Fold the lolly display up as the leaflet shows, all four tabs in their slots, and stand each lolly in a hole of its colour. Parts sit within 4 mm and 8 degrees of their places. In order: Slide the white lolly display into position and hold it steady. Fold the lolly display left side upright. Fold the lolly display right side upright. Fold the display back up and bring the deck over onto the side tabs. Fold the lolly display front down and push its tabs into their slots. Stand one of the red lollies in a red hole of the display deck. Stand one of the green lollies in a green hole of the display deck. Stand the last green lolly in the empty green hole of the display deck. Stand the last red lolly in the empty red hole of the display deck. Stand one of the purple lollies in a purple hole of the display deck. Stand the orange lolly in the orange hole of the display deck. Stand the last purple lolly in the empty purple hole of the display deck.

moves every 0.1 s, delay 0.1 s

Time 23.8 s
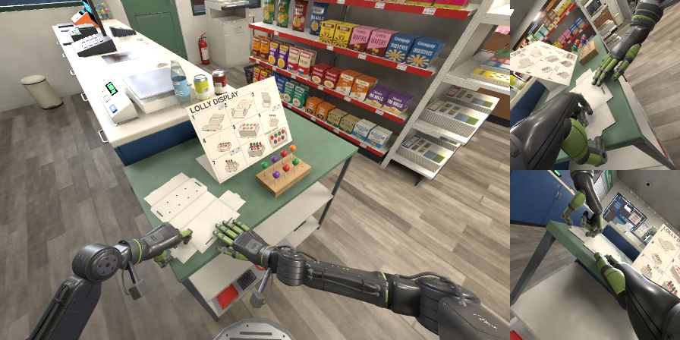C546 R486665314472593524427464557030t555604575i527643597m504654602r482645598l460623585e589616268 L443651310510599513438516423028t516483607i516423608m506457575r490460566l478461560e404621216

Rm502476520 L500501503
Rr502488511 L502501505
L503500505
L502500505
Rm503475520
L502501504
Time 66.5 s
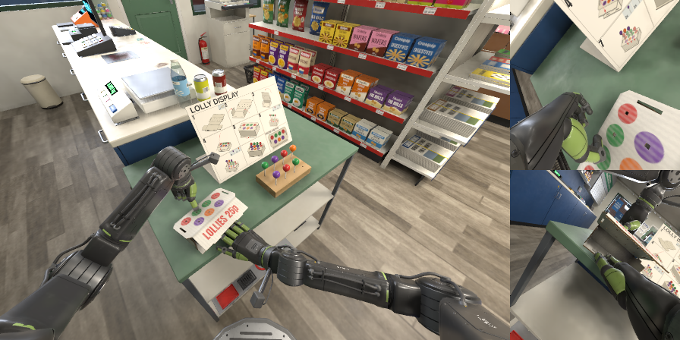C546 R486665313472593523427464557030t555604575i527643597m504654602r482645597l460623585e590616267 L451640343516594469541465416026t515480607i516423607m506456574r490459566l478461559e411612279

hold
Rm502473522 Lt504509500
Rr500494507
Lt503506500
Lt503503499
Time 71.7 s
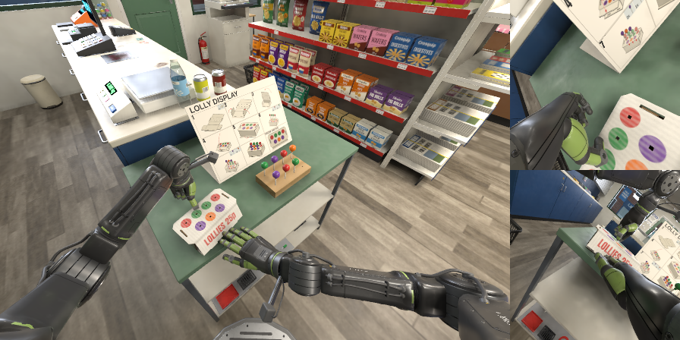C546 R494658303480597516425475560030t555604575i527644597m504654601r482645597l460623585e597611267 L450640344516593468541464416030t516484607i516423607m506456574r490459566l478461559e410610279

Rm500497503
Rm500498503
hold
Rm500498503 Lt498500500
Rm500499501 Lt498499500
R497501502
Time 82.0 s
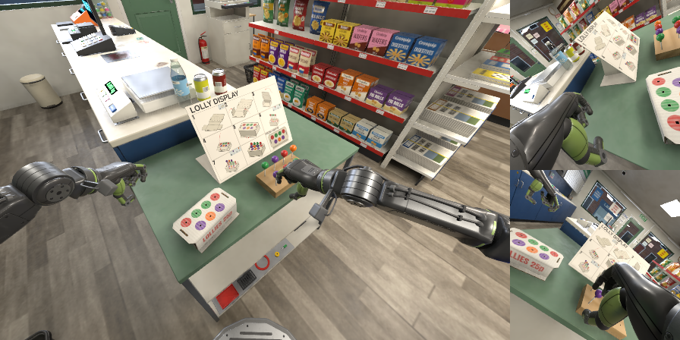C546 R524616344475592529440462570023t515518624i516567624m506543573r490540566l479539559e616580273 L414617339511598515478517404028t516483607i516423608m506456574r490459566l478461559e370579243

R517498545504505502500i499507501m500500501r500500501 L471495498513514500500e499498477
R516503543503505502500 L469496497513514500500e505517480
R514506535503504502500l500500499 L472497497511513500500
R508505518 L485498498506508500500
R503501504501501501500 L497498499
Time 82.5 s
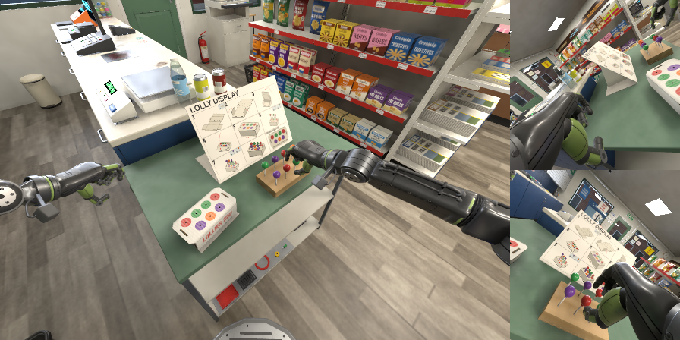C546 R532617367474590536447456572023t515520624i515573625m506544574r490540566l478539560e612579279 L399615339518593532456537418028t516483607i516423608m506456574r490459566l478461559e370582230

R502499499
hold
hold
R500499499
hold
L501498499501500500500
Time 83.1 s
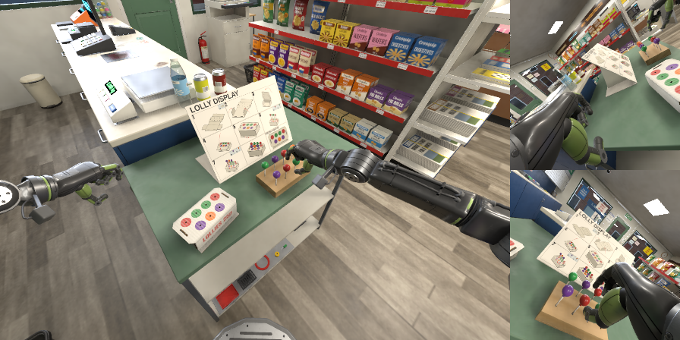C546 R532617367474589537448455572023t515520624i515573625m506544574r490540566l478539559e612579279 L399615339518593532456537418028t516483607i516423608m506456574r490459566l478461559e370582231

L501498498
hold
L501499499
R500502502
R498510512
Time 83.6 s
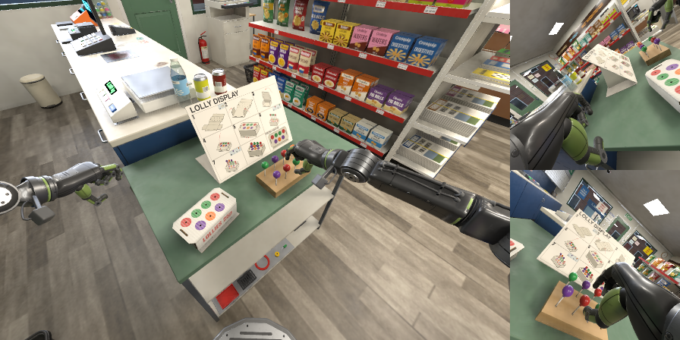C546 R532617367474589537448455572023t515520624i515573625m506544574r490540566l478539559e612579279 L399615339518593533456538419028t516483607i516423608m506456574r490459566l478461559e370582230

R496517519
R496518516
R496516508
R497512503
R498507502
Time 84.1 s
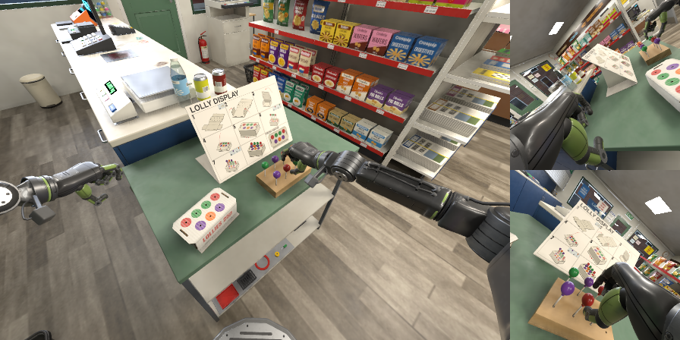C546 R530625374474589536448455572023t515520624i515573625m506544574r490540566l478539559e606582284 L399615339518593533456538419028t516483607i516423608m506456574r490459566l478461559e370582230

R500503501
R501501500
hold
hold
hold
hold
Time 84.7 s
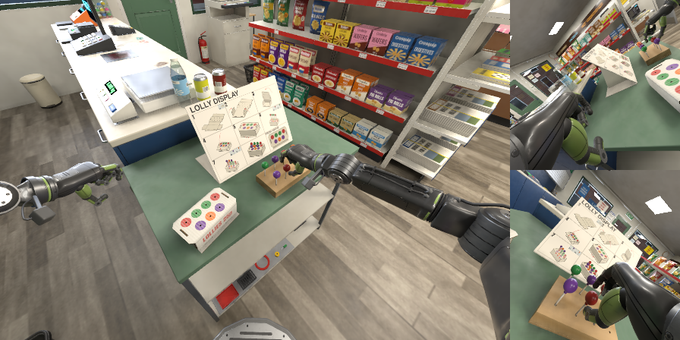C546 R529628375474589537448455572023t515520624i515573625m506544574r490540566l478539559e605583284 L399615339518593533456538419028t516483607i516423608m506456574r490459566l478461559e370582230

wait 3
R501500501t500508500i500492500
R501502502t500511500i500488500
Rt500511500i500489500
Rt500500499i500500499r500500499
Rt501503498i501499498m500500498r500500497l501500498
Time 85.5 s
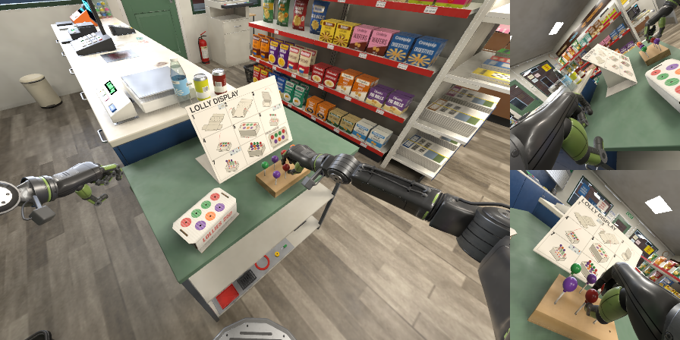C546 R529629376474589536448455572011t515528625i515563626m506543574r490540566l478539559e604583285 L399615339518593533456538419028t516483607i516423608m506456574r490459566l478461559e370582230

Rt501507497i501495497m500500497
Rt501511498i501490498m500500497r500500497l501501497
Rt500507499i500493499m500500497r500500497
Rm500500497r500500497l501500498
Rt500507499i501493498m500500497r500500497l500500498
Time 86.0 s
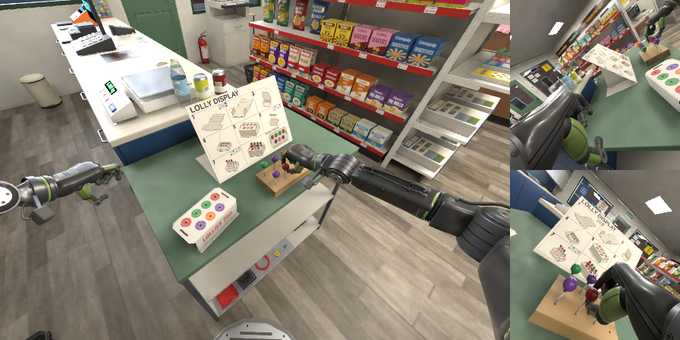C546 R529628376474589537448455572008t515530623i516562624m506544570r490540562l479540556e604583285 L399615339518593533456538419028t516483607i516423608m506456574r490459566l478461559e370582230

Rm500500497r500500497l500500498
Rt500508498i501492498m500500497l500500498
Rt501506499i501494499
Rt500502500i500498500m500500501r500500501l500500501
Rt500499500i500501500m500500502
Rt500497500i500503500
Rt500495500i500505500
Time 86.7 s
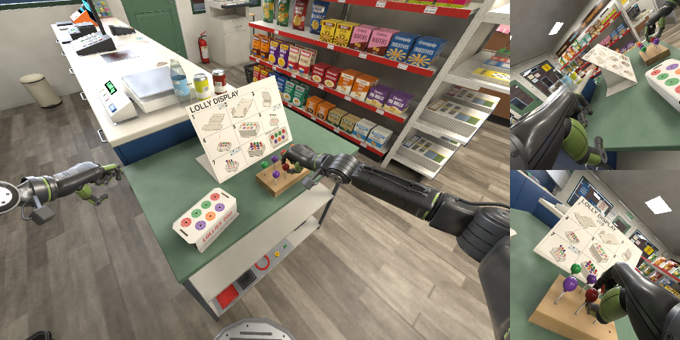C546 R529629376474589537448455572010t515529624i516563625m506544567r490540560l479540554e604583285 L399615339518593533456538419028t516483607i516423608m506456574r490459566l478461559e370582230

hold
hold
Ri499502500m500500502r500500501l500500501
Rt500498500i499502500r500500503l500500502
Ri499503500m500500502r500501503
R500498499i500502500m500500502r500501503l500500502
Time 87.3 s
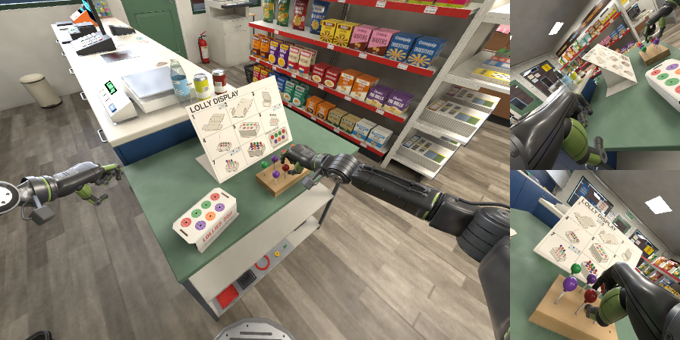C546 R529629376474589537448455572018t515523624i515569625m506544570r491540562l478540556e604583285 L399615339518593533456538419028t516483607i516423608m506456574r490459566l478461559e370582230

R499496496m500500502r500500502l500500502
R498493493m500500502r500500502
R499494494m500500502l500500502
Rm500500502l501499502
Rm500500502
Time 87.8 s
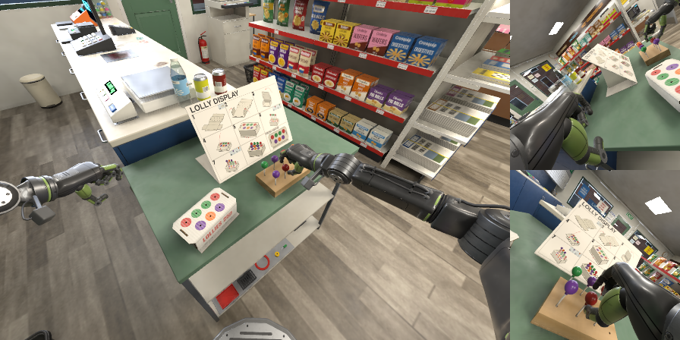C546 R528627374474589537448455572020t515523624i515571625m506543572r491540565l478540558e605584284 L399615339518593533456538419028t516483607i516423608m506456574r490459566l478461559e370582230

hold
hold
R502500497
R502500496
R502500496
hold
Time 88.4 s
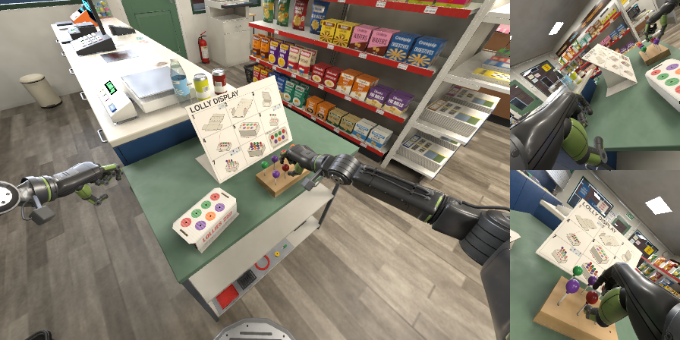C546 R529627373474589536448455572020t515522624i515571625m506543574r491540566l479539560e605584283 L399615339518593533456538419028t516483607i516423608m506456574r490459566l478461559e370582230

hold
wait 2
Rt500510500i500490500
Rt500503500i500497500l500500499
Rt500503500i500497500
Ri500499500
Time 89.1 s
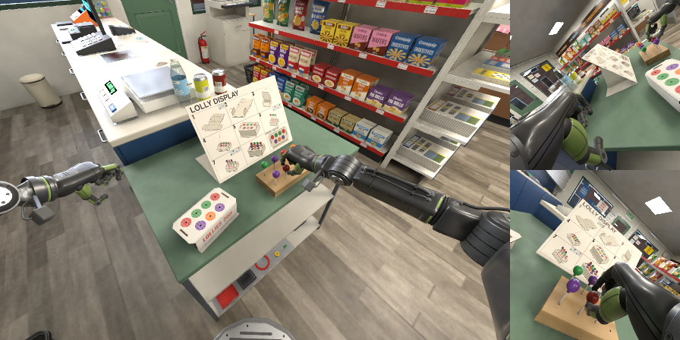C546 R529627373474589537448455572013t515527624i515567625m507543574r491540565l479539559e606584283 L399615339518593533456538419028t516483607i516423608m506456574r490459566l478461559e370582230

Rt501505499i501494499m500500499
Rt501509498i501490498m500500497r499500497l500500498
Rt501500500i499500500m499500500r499500501l500500501
Rt500504499i500497499r500500501l500501500
Rt501508498i501493498m500500498r500500499l500501499
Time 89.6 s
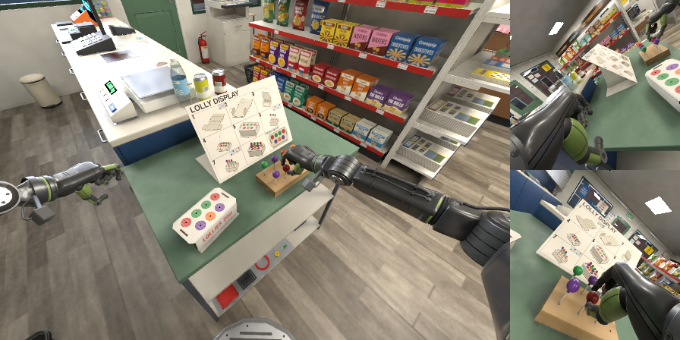C546 R529627373474589537448455572012t515528624i515565625m506543573r490540565l479539559e606584283 L399615339518593533456538419028t516483607i516423608m506456574r490459566l478461559e370582230

Rt501511497i502489497r500500497l501500497
Rt501510498l501500497
Rm500500497r500500497
Rm500500497r500500497l501501498
Rm500500497l500500498
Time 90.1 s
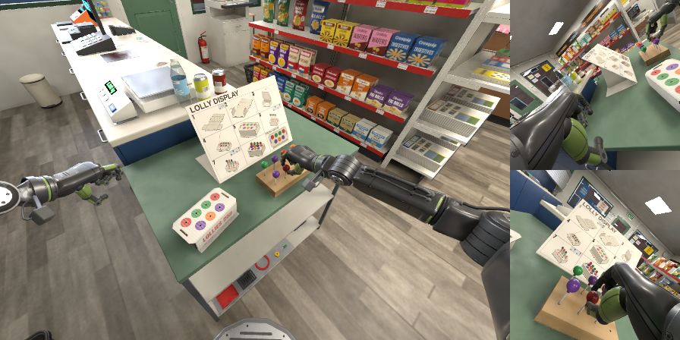C546 R529627373474589536448455572010t515529624i516564625m506544569r490540562l479540556e606584283 L399615339518593533456538419028t516483607i516423608m506456574r490459566l478461559e370582230

Rm500500497r500500497l500500498
hold
Rm500500497r500501497l500501498
Rt500505499i500495499m500500499r500500499l500500499
Rt499500500i500499500m500500501r500500501l500500501
Rt500498500i500502500
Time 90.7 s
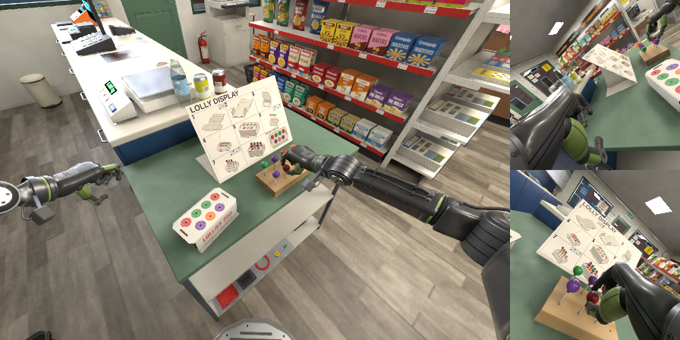C546 R529627373474589536448455572010t515528624i516564625m506544565r490540558l478540553e606584283 L399615339518593533456538419028t516483607i516423608m506456574r490459566l478461559e370582230

Rt500496500i500504500m500500502
Rt500496500i500504500
Rr500500501
Rt500497500i500503500m500500504r500500502l501499502
Rm500500505l501498503
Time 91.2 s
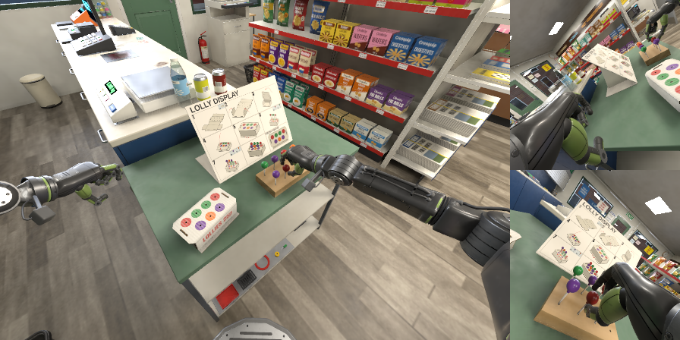C546 R529627373474589537448455572018t514524624i516569625m506544567r490540560l478540554e606584283 L399615339518593533456538419028t516483607i516423608m506456574r490459566l478461559e370582230

Rm500500505r500500502
Ri500501500m500500504r500500502l500500502
R502498500r500500502l500500502
R504498501r500500502
R504498501r500500502
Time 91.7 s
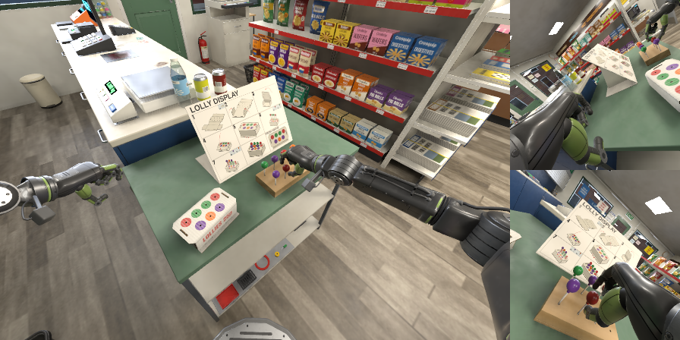C546 R529627373474589536448455572020t514522624i516571625m507543574r490540563l479539558e606584283 L399615339518593533456538419028t516483607i516423608m506456574r490459566l478461559e370582230

Rr500500502l500501501
hold
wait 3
R501500498
R501500497
R501499497
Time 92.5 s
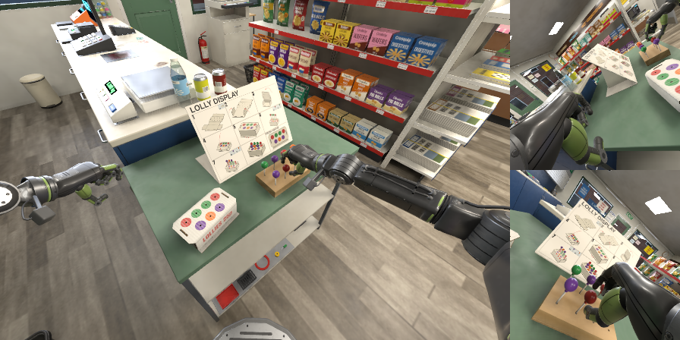C546 R530627373474589537448455572020t514522624i516571625m507543574r490540566l479539559e606583283 L399615339518593533456538419028t516483607i516423608m506456574r490459566l478461559e370582230

hold
hold
R500499499
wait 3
Rt501511500i500490500
Rt501503500i500497500
Rt500503500i499497500
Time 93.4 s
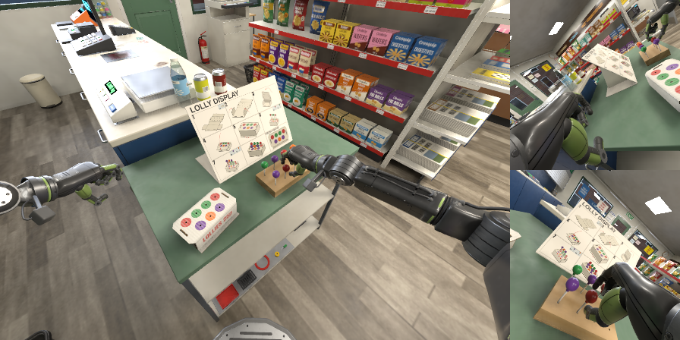C546 R530627373474589537448455572018t515524624i515570625m507543574r490540566l479539559e606584283 L399615339518593533456538419028t516483607i516423608m506456574r490459566l478461559e370582230

Rt500500499i500498500
Rt500505499i500493499m500500499
Rt501510498i502489497m500500497r500500497l500500497
Rt501511498i502489497l501500497
Rm500500497r500500497
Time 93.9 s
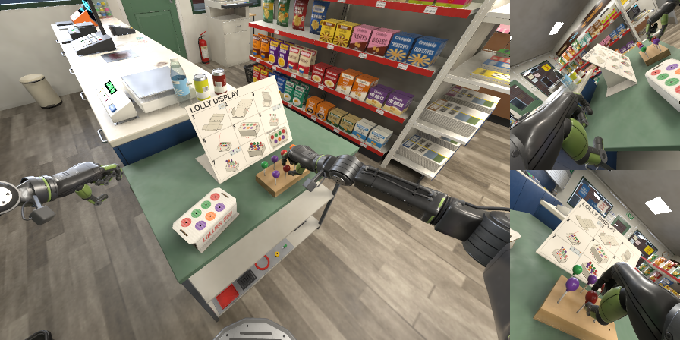C546 R529627373474589537448455572011t515528624i515564625m507543573r490540565l479539559e606584283 L399615339518593533456538419028t516483607i516423608m506456574r490459566l478461559e370582230

Rt501511497m500500497r500500497l501501498
Rm500500497l501501498
Rm500500497r500500497l500500498
Rm500500497r500500497l500500498
hold
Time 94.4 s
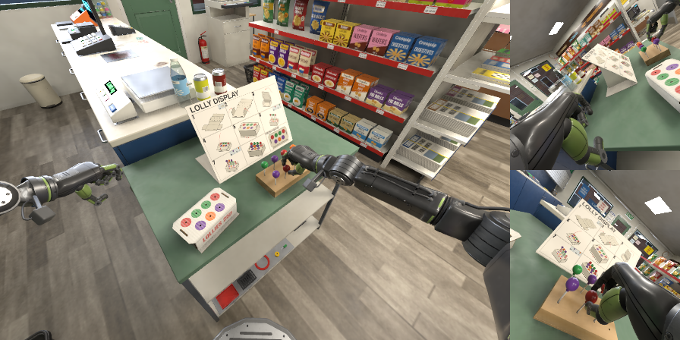C546 R530627373474589536448455572010t515529624i516564625m507544568r491540560l479540555e606584283 L399615339518593533456538419028t516483607i516423608m506456574r490459566l478461559e370582230

Rm500500497r499501498l500501498
hold
hold
Rm500501498r500501499l500501499
R501496499
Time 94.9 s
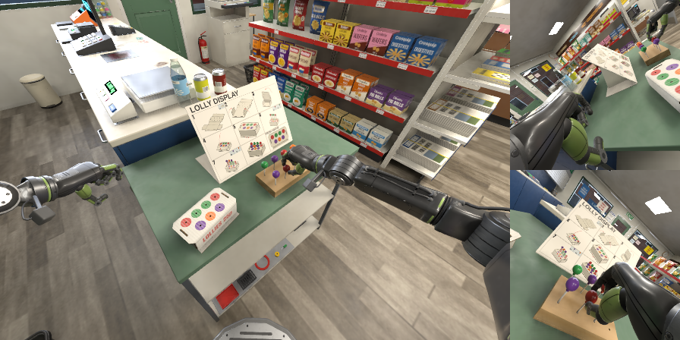C546 R529627373474589537448455572010t515529624i516564625m507544564r490541558l479541552e606584283 L399615339518593533456538419028t516483607i516423608m506456574r490459566l478461559e370582230

R501491499
R501483499r500501499
R501475499
R501463499
R501450499
